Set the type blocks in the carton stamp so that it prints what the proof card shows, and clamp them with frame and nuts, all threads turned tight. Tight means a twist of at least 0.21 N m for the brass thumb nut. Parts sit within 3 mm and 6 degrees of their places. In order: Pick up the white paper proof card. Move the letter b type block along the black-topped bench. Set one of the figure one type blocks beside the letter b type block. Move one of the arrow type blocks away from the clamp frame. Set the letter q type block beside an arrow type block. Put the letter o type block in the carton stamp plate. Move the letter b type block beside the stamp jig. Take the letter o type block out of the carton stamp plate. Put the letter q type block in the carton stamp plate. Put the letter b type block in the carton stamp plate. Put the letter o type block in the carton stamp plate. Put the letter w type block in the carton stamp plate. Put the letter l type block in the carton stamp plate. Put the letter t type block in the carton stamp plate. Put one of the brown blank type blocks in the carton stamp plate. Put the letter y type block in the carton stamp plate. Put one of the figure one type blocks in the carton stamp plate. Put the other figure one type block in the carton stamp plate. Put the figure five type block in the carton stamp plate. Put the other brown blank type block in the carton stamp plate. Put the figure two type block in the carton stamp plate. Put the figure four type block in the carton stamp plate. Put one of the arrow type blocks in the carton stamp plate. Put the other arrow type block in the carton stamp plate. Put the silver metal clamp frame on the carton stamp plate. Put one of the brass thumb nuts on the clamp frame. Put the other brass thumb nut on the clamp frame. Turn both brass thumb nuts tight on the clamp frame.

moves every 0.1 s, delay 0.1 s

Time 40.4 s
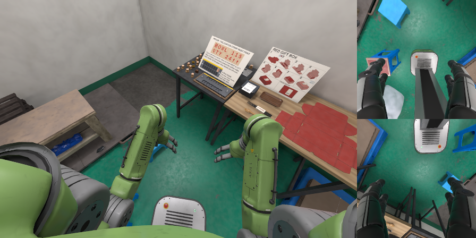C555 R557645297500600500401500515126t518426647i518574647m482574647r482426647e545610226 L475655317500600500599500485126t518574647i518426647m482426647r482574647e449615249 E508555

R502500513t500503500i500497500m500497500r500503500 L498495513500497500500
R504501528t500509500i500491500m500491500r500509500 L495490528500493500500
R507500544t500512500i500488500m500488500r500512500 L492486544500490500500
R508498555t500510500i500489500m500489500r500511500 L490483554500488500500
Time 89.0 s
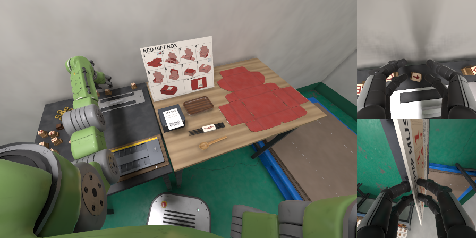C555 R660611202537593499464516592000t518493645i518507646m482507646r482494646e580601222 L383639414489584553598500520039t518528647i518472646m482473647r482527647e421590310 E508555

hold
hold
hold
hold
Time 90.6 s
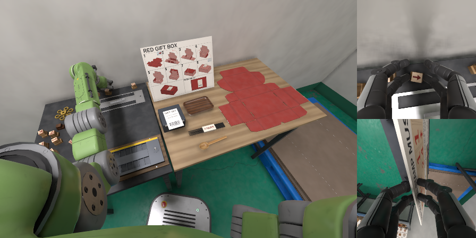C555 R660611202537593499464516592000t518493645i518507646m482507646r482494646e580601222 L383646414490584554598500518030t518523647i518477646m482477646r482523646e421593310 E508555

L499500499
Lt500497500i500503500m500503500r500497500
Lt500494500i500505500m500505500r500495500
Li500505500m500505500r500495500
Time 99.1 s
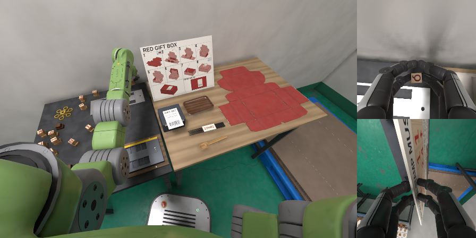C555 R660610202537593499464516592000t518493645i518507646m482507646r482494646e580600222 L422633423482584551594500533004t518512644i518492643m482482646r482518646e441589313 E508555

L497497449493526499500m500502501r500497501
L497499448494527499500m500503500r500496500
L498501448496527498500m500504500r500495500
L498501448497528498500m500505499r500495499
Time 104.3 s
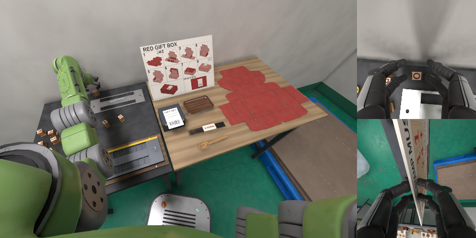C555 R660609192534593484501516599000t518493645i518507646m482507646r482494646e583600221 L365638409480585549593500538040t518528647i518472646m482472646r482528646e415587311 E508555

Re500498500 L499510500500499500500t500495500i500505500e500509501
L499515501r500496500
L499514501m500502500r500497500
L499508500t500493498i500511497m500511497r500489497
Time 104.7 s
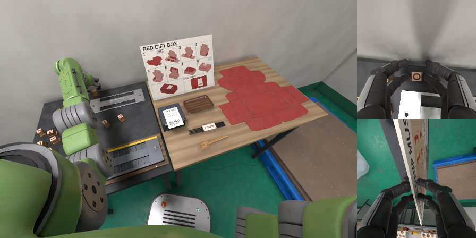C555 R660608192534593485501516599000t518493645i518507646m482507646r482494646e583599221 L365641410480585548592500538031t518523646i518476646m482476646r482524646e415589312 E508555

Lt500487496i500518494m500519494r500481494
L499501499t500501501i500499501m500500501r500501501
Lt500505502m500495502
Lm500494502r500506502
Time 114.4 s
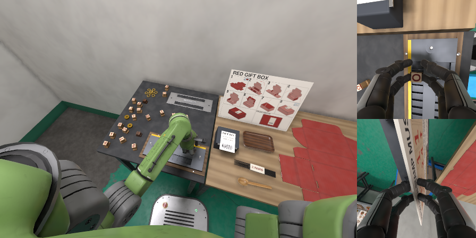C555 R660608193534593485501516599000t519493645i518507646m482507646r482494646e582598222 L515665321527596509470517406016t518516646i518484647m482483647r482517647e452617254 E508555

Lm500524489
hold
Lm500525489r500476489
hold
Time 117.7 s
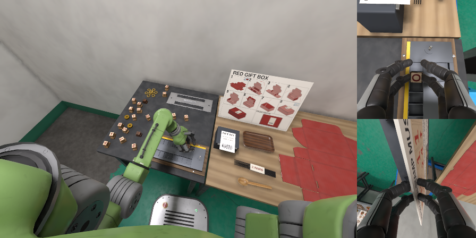C555 R660608193534593485501516599000t519493645i518507646m482507646r482494646e582598222 L513668322550585485470501405016t518516646i518484647m482483647r482517647e452618260 E508555

Lt500511500i500489500m500514491r500488491
Lt500508500m500511492r500489492
Lm500509494r500490494
Lm500507496r500492496
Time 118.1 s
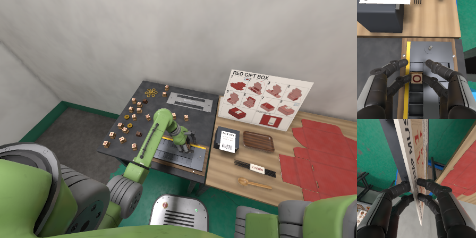C555 R660608193534593485501516599000t519493645i518507646m482507646r482494646e582598222 L513668322550585485470501405038t518527647i518473647m482484643r482519644e452618260 E508555

Lm500505497r500493497
Lm500503499r500495498
L499495500m500501500r500497499
L499484500m500500501r500499500
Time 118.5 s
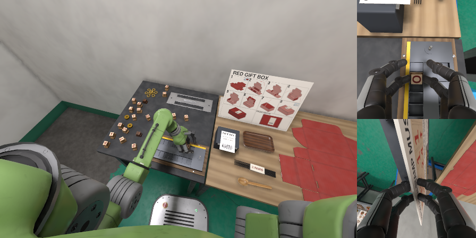C555 R660608193534593485501516599000t519493645i518507646m482507646r482494646e582598222 L513668322550585485470501405040t518528647i518472647m482482643r482519643e452617260 E508555

L491479505499498502500m500498501r500500501e501494504
L477484516497493506500m500497502r500502502e501496511
L464491527496489509500m500496502r500503502e501495517
L454496535495485512500m500494502r500506502
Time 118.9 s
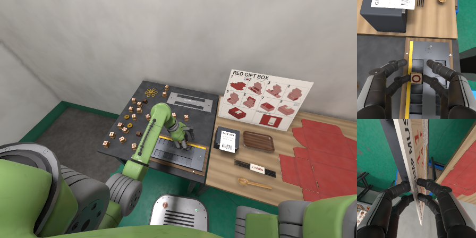C555 R660607193534593485501516599000t519493645i518507646m482507646r482494646e582598222 L506661327546588487477497403040t518528647i518472647m482479645r482520644e453615265 E508555

L448499538495483514500m500494502r500507502
L446500539497482514500m500495501
L447499539498482514500
L447499538498482514500m500498500r500502500
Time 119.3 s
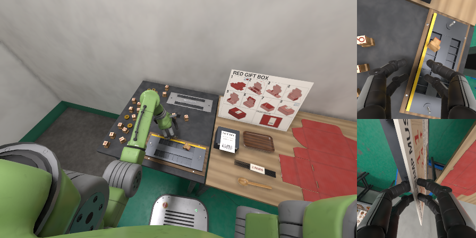C555 R660608193534593485501516599000t519493645i518507646m482507646r482494646e582598222 L484661344532594491504489401040t518528647i518472647m482473647r482527647e452610276 E508555

L447500539499481514500
Rt499523486i501464475m501465477r501538470 L447500539500481514500
L447501539502481514500
L449505537503482513500
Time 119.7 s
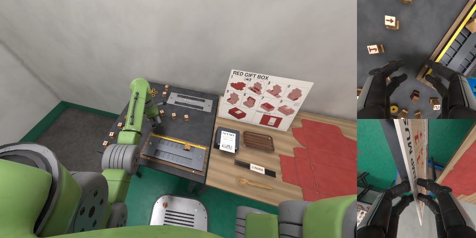C555 R660608192534593485501516599000t518493645i518507646m482507646r482494646e582598222 L462661362514599495533491406040t518528647i518472647m482472647r482528647e449606290 E508555

L456510532503484511500
L469514522503488508500
L481514512502493505500
hold
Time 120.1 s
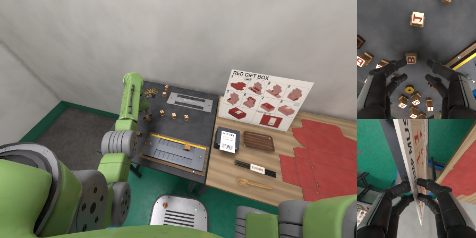C555 R660608192534593485501516599000t518493645i518507646m482507646r482494646e583598221 L445666374501600499553498415040t518528647i518472647m482472647r482528647e447606298 E508555

L498502500
hold
L499500500
hold
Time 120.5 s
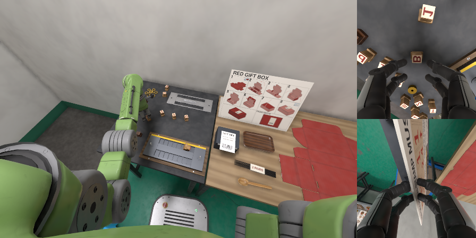C555 R660608192534593485501516599000t518493645i518507646m482507646r482494646e582598222 L444667375500600500554500416040t518528647i518472647m482472647r482528647e447607298 E508555

hold
hold
hold
L499508499t500496500i500504500m500504500r500496500
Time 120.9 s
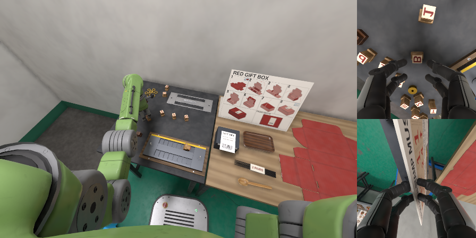C555 R660608192534593485501516599000t518493645i518507646m482507646r482494646e582598221 L444667375500600500554500416040t518528647i518472647m482472647r482528647e447607298 E508555

L499515499500499500500t500493498i500511497m500511497r500490497
L499515499t500498500i500502500m500502500r500498500
L499511499t500496499i500507498m500506498r500494498
L499506499t500489497i500516495m500515495r500485495
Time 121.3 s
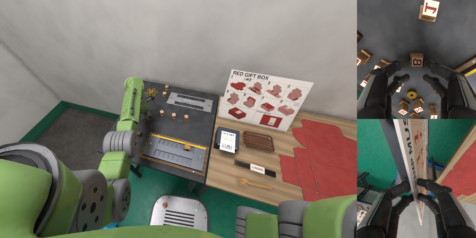C555 R660608192534593485501516599000t518493645i518507646m482507646r482494646e582598221 L444672375500600500555500416029t518524646i518478646m482478646r482522645e447609298 E508555

Lt500498500i500503500m500503500r500497500
Lt500503501i500494502m500495502r500505502
Lt500505502i500491503
Lt500502501i500497502m500497502r500503502
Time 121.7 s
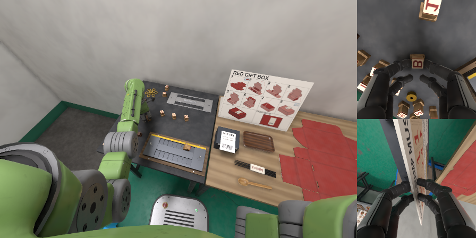C555 R660608192534593485501516599000t518493645i518507646m482507646r482494646e582598221 L444673375500600500555500416026t518522646i518480646m482481645r482519645e447609298 E508555

Lt500494501i500504501m500503501r500496501
Lt500489500i500506499r500491500
Lt500494500i500507499m500505500r500495500
Lt500499500i500504500m500506500r500495500
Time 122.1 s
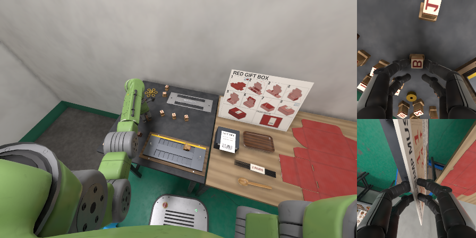C555 R660608192534593485501516599000t518493645i518507646m482507646r482494646e582598221 L444673375500600500555500416021t518517647i518480647m482481647r482517647e447609298 E508555

Lt500497499i500504499m500503499r500498500
Lt500490497i500511496m500509497r500491497
Lt500484494i500518492m500514493r500485493
Lt500483493i500521491m500516492r500483492
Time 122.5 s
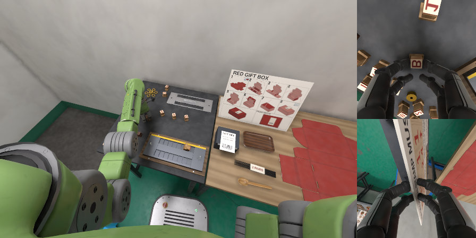C555 R660608192534593485501516599000t518493645i518507646m482507646r482494646e582598221 L444673375500600500555500416020t518517647i518481647m482486646r482513646e447609298 E508555

L498493499t500483493i500523491m500513494r500487494
L499483499m500510496
L504472496501507500500r500491496
L510465491501516501500t500484494e505494492
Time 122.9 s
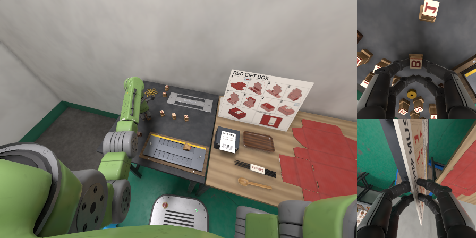C555 R660608192534593485501516599000t518493645i518507646m482507646r482494646e582598221 L445668375500600500553500416018t518515647i518481647m482494643r482505643e447607297 E508555

L519473485501529502500e510502485
L529488478501544504500t500485494i500522491m500508496r500492496
L535498474501551505500t500486494i500521492m500507497r500493497
L535501474500553505500t500487494i500520492m500506497r500494497
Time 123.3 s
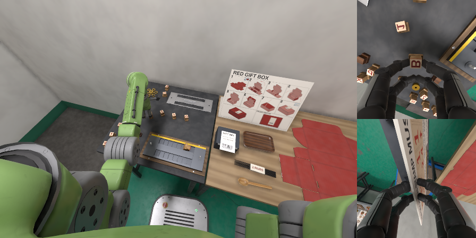C555 R660607192534593485501516599000t518493645i518507646m482507646r482494646e582598221 L455659367496600504505504400018t518515647i518481647m482494643r482505643e452610287 E508555

L535501474499553506500t500487495i500519493m500506498
L535501473499553507500r500494498
L536501473498553507500
L535501474497552507500
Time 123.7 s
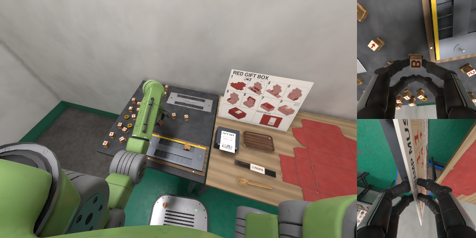C555 R660607193534593485501516599000t518493645i518507646m482507646r482494646e582598222 L470659356491599510431501427018t518515647i518481647m482493643r482506643e457616277 E508555

L535501474497552508500t500488495i500518493m500505497r500495497
L536501473497552509500
L535501473496552510500i500517494m500504498r500496498
L535501474495551511500r500495498
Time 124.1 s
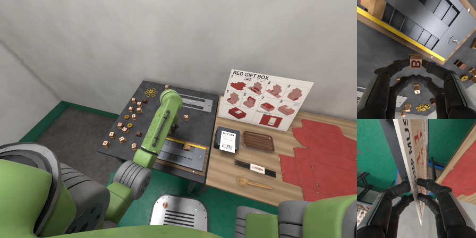C555 R660607193534593485501516599000t518493645i518507646m482507646r482494646e582598222 L486659345487598515401487498018t518515647i518481647m482493643r482506643e460619270 E508555

L535501475494550511500t500487495i500519493m500506498r500494498
L535501475493551511500
L535500475493551512500
L534500474493550513500t500488495i500518493r500495497
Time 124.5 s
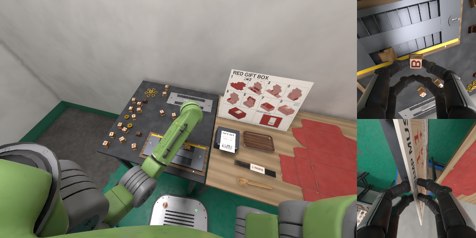C555 R660607193534593485501516599000t518493645i518507646m482507646r482494646e582598222 L502660333482596519432474569018t518515647i518481647m482493643r482505643e464621266 E508555

L534501474492549513500m500505498r500495498
L535502474492549514500e516498497
L531503478492543513500i500517494m500504498r500496498e515496497
L524505482493535510500e513498498
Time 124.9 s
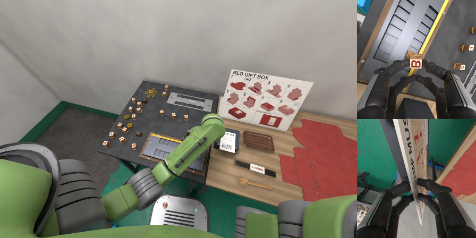C555 R660608193534593485501516599000t518493645i518507646m482507646r482494646e582598222 L516660323477594524495475597018t518515647i518481647m482493643r482506643e469621265 E508555

L513512489496522506500t500489496
L501520496498508502500
L497517500
L497507501500500499500
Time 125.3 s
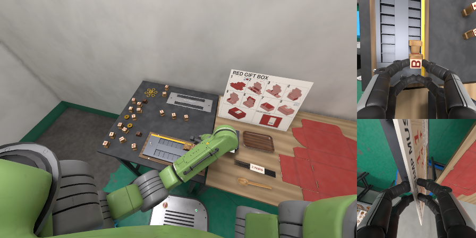C555 R659608193534593485501516599000t518493645i518507646m482507646r482494646e582598222 L522667318475593525531483593019t518516647i518481647m482493643r482506643e472624264 E508555

hold
hold
hold
L499486501
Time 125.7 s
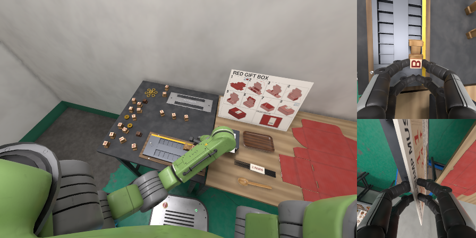C555 R659608193534593485501516599000t518493645i518507646m482507646r482494646e582598222 L522667319476594526531483593019t518516647i518481647m482493643r482506643e472624264 E508555

L500473504499500499500
Re501500500 L505476517495500495500e510480514
L510485530492500492500
L513493538490500491500
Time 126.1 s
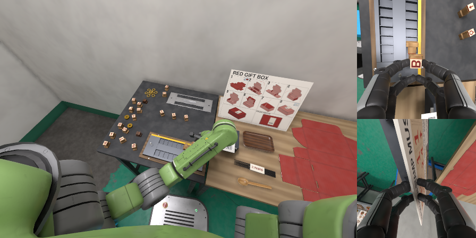C555 R659608193534593485501516599000t518493645i518507646m482507646r482494646e582599222 L523660322479595522531485594019t518516647i518481647m482493643r482506643e474619267 E508555

L513498540490500491500
L513499540490500490500
L512502537491500490500
L508516527493500492500
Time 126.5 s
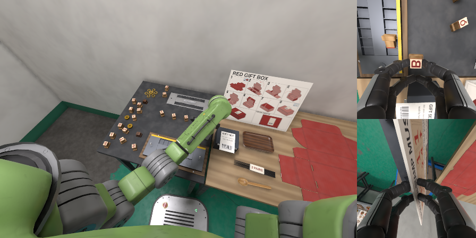C555 R659609193534593485501516599000t518493645i518507646m482507646r482494646e582599221 L531659340493600505529498596019t518516647i518481647m482493643r482506643e482612285 E508555

L504531516496500495500
L501530506
L500521501
L499515499
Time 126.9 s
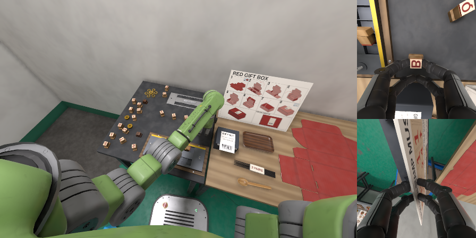C555 R659608192534593485501516599000t518493645i518507646m482507646r482494646e582599221 L533670346498600498529502596019t518516647i518481647m482493643r482506643e483614289 E508555

L498510499501500499500
L498505499
hold
hold
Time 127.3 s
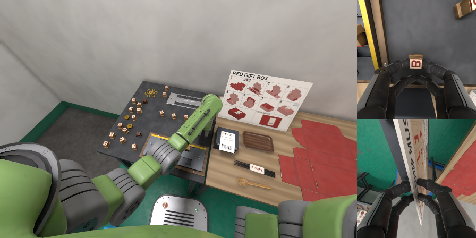C555 R659609192534593485501516599000t518493645i518507646m482507646r482494646e582599222 L533674346499600499529501596019t518516647i518481647m482493643r482506643e483616289 E508555

L499500499t500491497i500513496m500503499r500497499
L499501499t500497499i500504499m500501500r500499500
Lt500501500i500499500m500499500r500501500
Lt500502500i500499500m500499500r500501500
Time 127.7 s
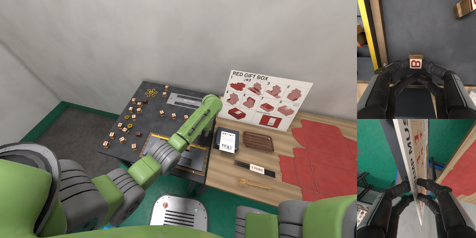C555 R659609193534593485501516599000t518493645i518507646m482507646r482494646e582599222 L533674346499600499529501596019t518516647i518480647m482493644r482506644e483616289 E508555

Lt500502500i500499500m500498500r500502500
L499498500t500502500i500498500m500497500r500503500
L499488500t500505500i500495500m500493501r500508501
L498477499t500510499i500490499m500485502r500516502
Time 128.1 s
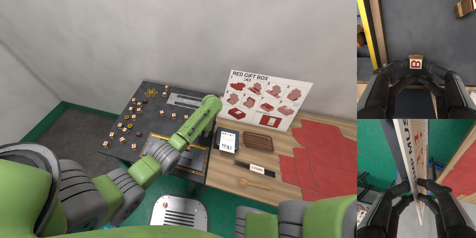C555 R659609192534593485501516599000t518493645i518507646m482507646r482494646e582599221 L533674346499600499529501596024t518519647i518478648m482490644r482509644e483615289 E508555

L495472495501500503500t500510499m500483502r500518502
L490472491503501507500i500495499r500514502
Rt501523486r500537471 L486481486504502511500i500499500m500492501r500508501
L483492483505503514500i500501500
